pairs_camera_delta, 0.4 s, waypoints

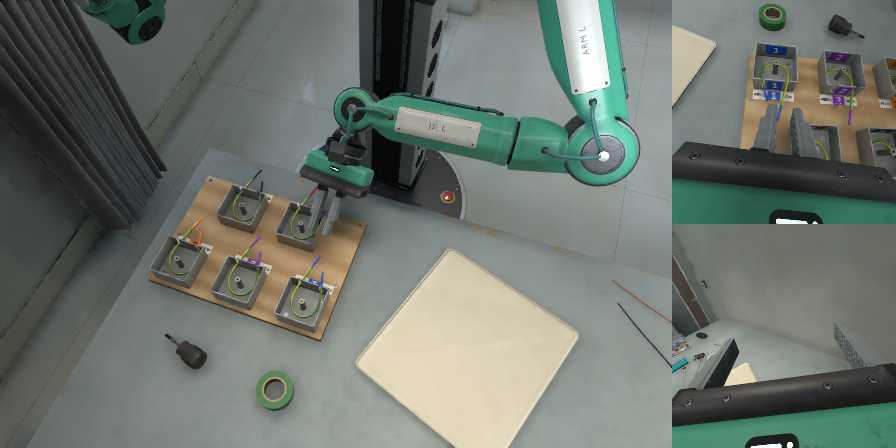R -346 -237 597, 38 83 -42, -92 36 -13, 110. L -26 3 937, -31 92 25, -89 -37 26, 16. Camera 915, -5 -50 -86

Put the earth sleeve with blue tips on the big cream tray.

R: position x=+0 y=+0 z=+0 rotation rx=-0.1 ry=+0.0 rz=+0.0 | L: position x=-24 y=+70 z=+34 rotation rx=+1.0 ry=+0.4 rz=-0.2
